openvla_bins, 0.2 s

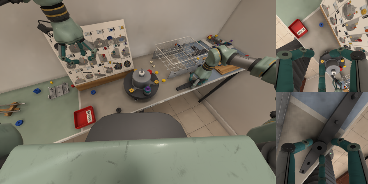R 414 -66 678, 0 53 85, 40 78 -49, 58, tips 0 -37 146, 32 18 147, -32 18 146. L -234 -143 403, 1 54 84, -34 -79 50, 44, tips 0 30 132, 26 -15 132, -26 -15 132. Base. Camera 557, 0 -53 -85

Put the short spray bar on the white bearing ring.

128 128 129 128 128 128 91 128 130 128 127 127 128 129 128 128 128 128 128 128 128 128 78 128 128 128 128 128 128 128 128 128 128 128 128
